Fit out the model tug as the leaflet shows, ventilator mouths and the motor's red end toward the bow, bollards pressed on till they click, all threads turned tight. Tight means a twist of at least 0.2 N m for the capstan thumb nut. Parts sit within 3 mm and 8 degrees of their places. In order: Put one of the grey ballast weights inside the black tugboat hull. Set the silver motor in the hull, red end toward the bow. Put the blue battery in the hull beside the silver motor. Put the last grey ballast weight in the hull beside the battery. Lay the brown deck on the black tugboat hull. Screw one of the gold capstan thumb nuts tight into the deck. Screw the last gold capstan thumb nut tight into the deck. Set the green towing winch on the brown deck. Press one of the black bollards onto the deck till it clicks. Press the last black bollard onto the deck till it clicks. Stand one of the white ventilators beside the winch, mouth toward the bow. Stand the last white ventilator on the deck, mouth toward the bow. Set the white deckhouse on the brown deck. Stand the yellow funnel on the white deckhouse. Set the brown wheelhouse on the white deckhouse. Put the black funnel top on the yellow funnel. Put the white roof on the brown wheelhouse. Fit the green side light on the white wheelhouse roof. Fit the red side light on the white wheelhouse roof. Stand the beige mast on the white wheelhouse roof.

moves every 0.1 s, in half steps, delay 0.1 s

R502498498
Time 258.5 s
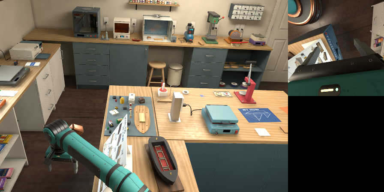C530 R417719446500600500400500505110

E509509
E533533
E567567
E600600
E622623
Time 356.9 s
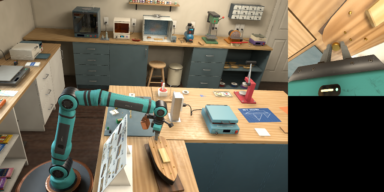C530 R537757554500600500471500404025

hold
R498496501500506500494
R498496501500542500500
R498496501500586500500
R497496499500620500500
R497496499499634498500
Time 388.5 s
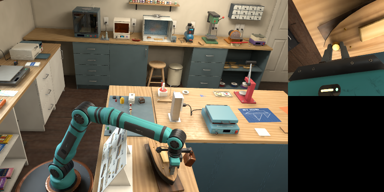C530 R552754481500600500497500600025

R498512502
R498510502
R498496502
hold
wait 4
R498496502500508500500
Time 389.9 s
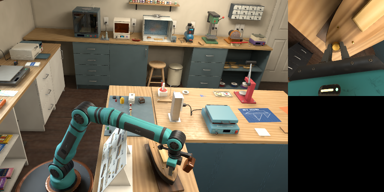C530 R552756481500600500546500589025

R497498502500640500500
R497498503500640500500
R496498502500640500500
R497498503500640500500
R498498502500640500500
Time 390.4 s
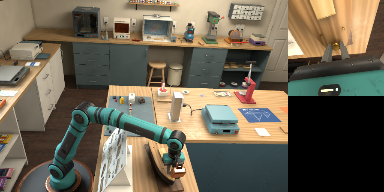C530 R552756481500600500600500505025

R496498502500640500500
R497498503500640500500
R496498502500640500500
R497498502500640500500
R496498502500640500500
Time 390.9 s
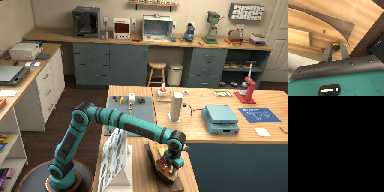C530 R552756481500600500547500411025

R496498503500632500500
R497498503500594500500
R498498502500550500500
hold
hold
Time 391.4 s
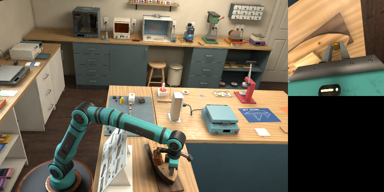C530 R552756481500600500487500401025

hold
hold
R496498503500500500510
R496498503500500500508
hold
hold
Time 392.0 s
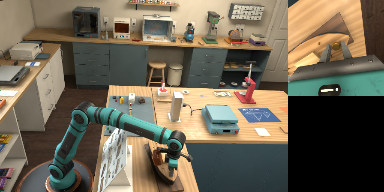C530 R552756481500600500486500401033

R498496502500476500500
R498496502500432500500
R498496502500392500500
R498496502500370500500
R498498502500364500500
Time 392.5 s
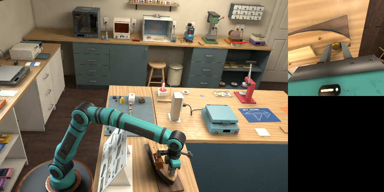C530 R552756481500600500527501404033

R497498501498362499500
R499498502498360499500
R499496501499360499500
R497496502500360500500
R497496503500362500500
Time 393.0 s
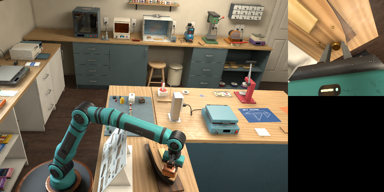C530 R552756481500600500596500473033

R498496502500362500500
R498498502500362500500
R498498501500362500500
R497498501500362500500
R499496502501360498500
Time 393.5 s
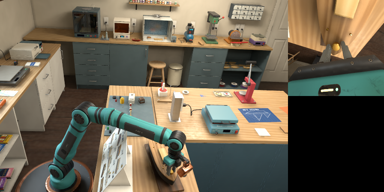C530 R552756481499600500566501575033

R498496501502360499500
R498496501502360499500
R497496503500362500500
R498498502500362500500
R498498502500362500500
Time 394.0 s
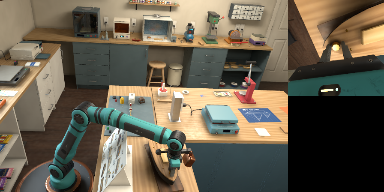C530 R552756481500600500479500598033

R497498501500362500500
R497498501500362500500
R497496503500362500500
R498496501500360500500
R499496503501360502500
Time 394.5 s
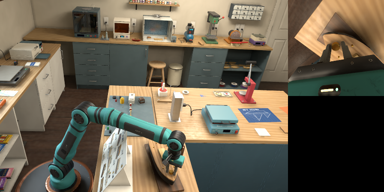C530 R552756481500600500406500533033

R498498500500360502500
R498498502500362500500
R498498502500362500500
R497496503500386500500
R499496502500430500500
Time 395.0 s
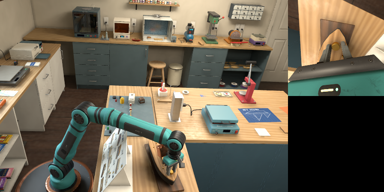C530 R552756481500600500423500436033

R499498501500470500500
hold
hold
hold
R498496501500500500488
hold
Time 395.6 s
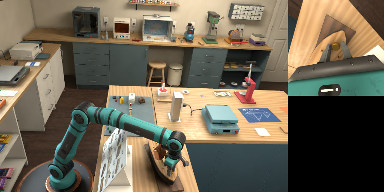C530 R552756481500600500438500421033

hold
hold
R497496502500508500500
R497496502500546500494
R497496502500590500500
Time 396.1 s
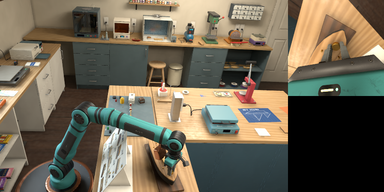C530 R552756481500600500436500423025

R497496503500622500500
R499496502500634500500
R497496501500638500500
R498496501500640500500
R498496502498640500500
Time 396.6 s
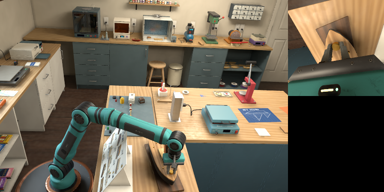C530 R552756481500600500400500502025

R496496502498638500500
R496496501500638500500
R497496502500638500500
R497496503500640500500
R496496502500640500500
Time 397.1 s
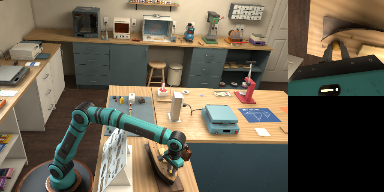C530 R552756481500600500459500591025

R497496503500640500500
R496496501500638500500
R496496502500638500500
R496496503498638500500
R496496502498640501500
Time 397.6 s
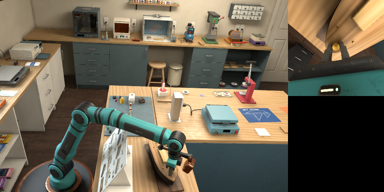C530 R552756481500600500548500588025

R497496502500640500500
R497496503500640500500
R496496502499638502500
R497496503499638502500
R497496504500638500500
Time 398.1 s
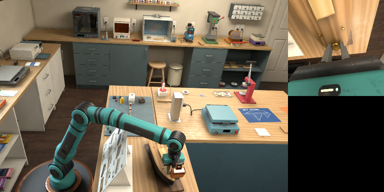C530 R552756481500600500600500504025

R496494502500638500500
R497494503500640500500
R497494504500640500500
R497494503500640500500
R497494503500638500500
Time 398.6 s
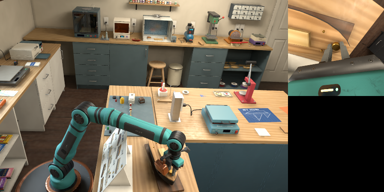C530 R552756481500600500554500416025

R498494504500630500500
R497494503500592500500
R498494502500550500500
hold
hold
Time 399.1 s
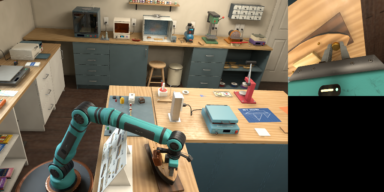C530 R552756481500600500486500401025

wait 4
R498492502
hold
hold
R498492502500500500510
R498492502500500500508
hold
hold
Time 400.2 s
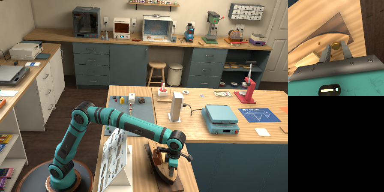C530 R552756481500600500486500401033

R498498500500476500500
R498496502500432500500
R498496502500392500500
R498498502500370500500
R498498502500362500500
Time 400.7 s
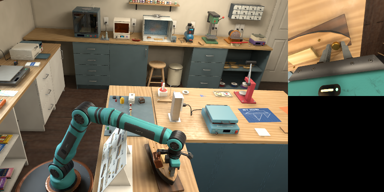C530 R552756481499600500517500401033

R497498501500360500500
R497496501500360500500
R497496503501362499500
R497496502502362499500
R499498503500362500500
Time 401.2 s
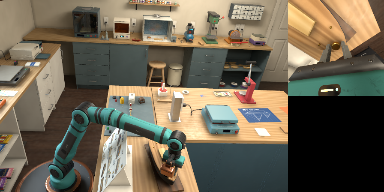C530 R552756481500600500596501473033

R498498502500362500500
R498498502500362498500
R498496501500360498500
R497496501501360498500
R499496502500360500500
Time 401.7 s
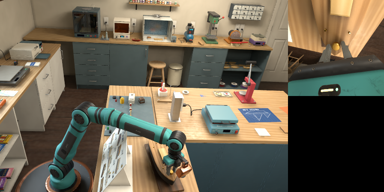C530 R552756481500600500580500560033

R498498501500362500500
R498498501500362500500
R497498503500362500500
R498496502500362500500
R498496502500362500500
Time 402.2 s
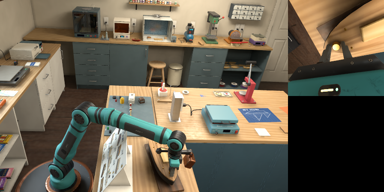C530 R552756481500600500479500598033

R497496501502360501500
R497498501502360501500
R499498502500360500500
R498498501500362500500
R499496503500362500500
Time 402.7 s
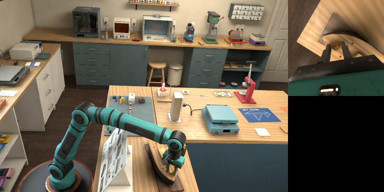C530 R552756481500600500405500532033

R499496502500362500500
R498498502502362500500
R498498502500362500500
R497498501500386500500
R499496502500428500500
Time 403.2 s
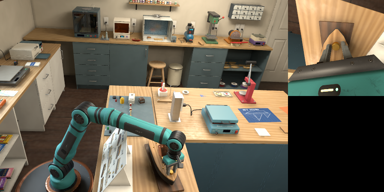C530 R552756481500600500417500444033

hold
hold
hold
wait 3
R497498502
R497500502
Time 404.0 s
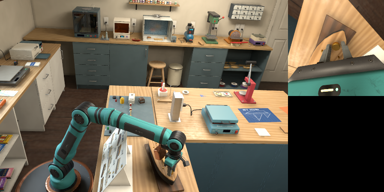C530 R552756481500600500438500421033

hold
hold
hold
R498496501500500500487
hold
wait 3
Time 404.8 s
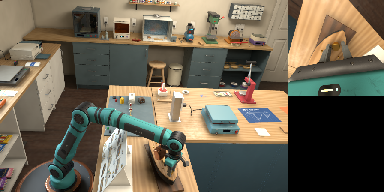C530 R552756481500600500438500421027

hold
R497498502500508500500
R497498502500546500500
R497498502498590501494
R497498503499622501500
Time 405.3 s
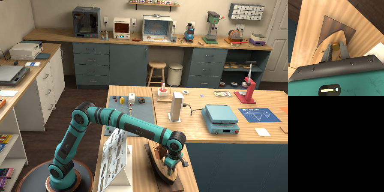C530 R552756481500600500422500437025

R497498503500634500500
R498498504500638500500
R499498502500640500500
R498498502498640500500
R498498502498638500500
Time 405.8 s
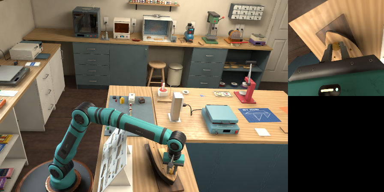C530 R552756481499600500405499533025

R499498503499638498500
R499498503499638498500
R499498501499640499500
R499498502498640499500
R499496502498640499500
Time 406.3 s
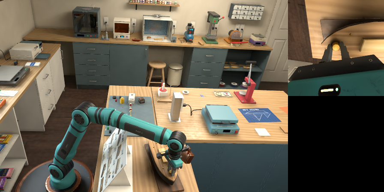C530 R552756481499600500469500595025

R500496502498638500500
R498496502498638500500
R498496502498638498500
R499496503497640499500
R498496501497640500500
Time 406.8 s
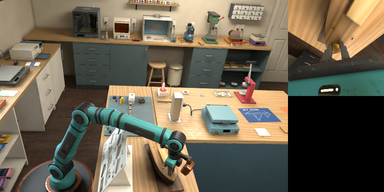C530 R552756481500600500573500568025

R499496501500638500500
R499496502500638500500
R499496502500638500500
R498496502500640500500
R498496502500640500500
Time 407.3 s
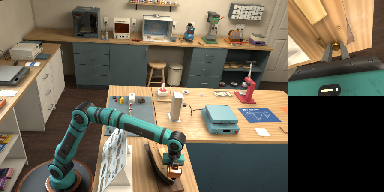C530 R552757481500600500596500473025

R499496502500640500500
R499496503500638500500
R498496501500638500500
R499496502500638500500
R499496502500632500500
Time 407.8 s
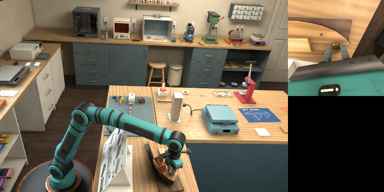C530 R552757481500600500527500404025

R498496501500594500500
R498496502500550500500
hold
hold
hold
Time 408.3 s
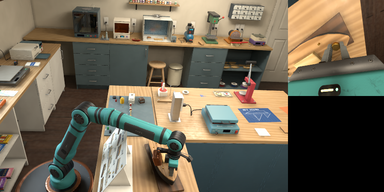C530 R552757481500600500485500401025

hold
R498496502500500500510
R498496502500500500508
hold
hold
R498496502500476500500
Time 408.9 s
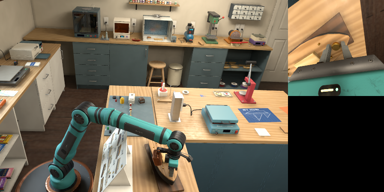C530 R552756481500600500485500401033

R498496502500432500500
R498498502500392500500
R498498502500370500500
R498498502500362500500
R497496501500360500500
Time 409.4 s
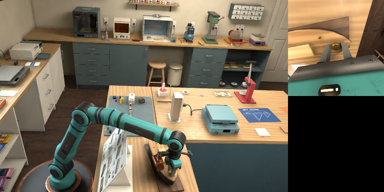C530 R552757481500600500535500407033

R497496501500360500500
R497496503500362500500
R497498502500362500500
R497498503499362498500
R498498502500360498500
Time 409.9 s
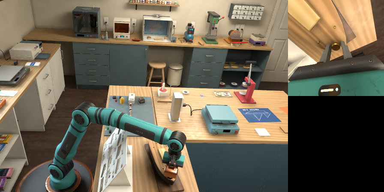C530 R552757481499600500600501492033

R498496502500360498500
R498496501500362500500
R497496501500362500500
R499496502500362500500
R498498501500360500500
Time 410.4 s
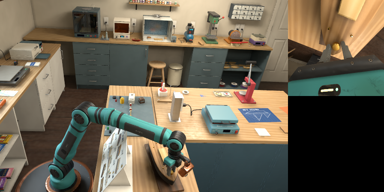C530 R552757481500600500566500575033

R498498501500362500500
R499498503500362500500
R498496502500362500500
R498496502502360500500
R497496501502360501500
